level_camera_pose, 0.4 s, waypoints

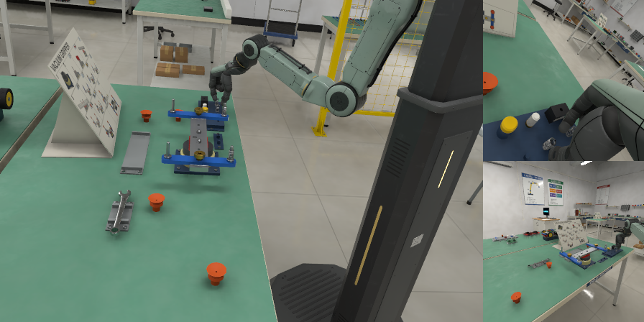R -17 568 1481, -3 100 4, -67 -5 74, 13, tips 20 34 149, 21 79 150, 8 53 90, -13 48 79. Base. Camera 1432, 6 48 87, 99 -11 0
R496642620497600504433495574013t500500500i500500500m500500500r500500500 B500500500

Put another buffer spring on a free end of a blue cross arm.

R495647619497600503433496574013t500499500m500500499r500500499 B500500499
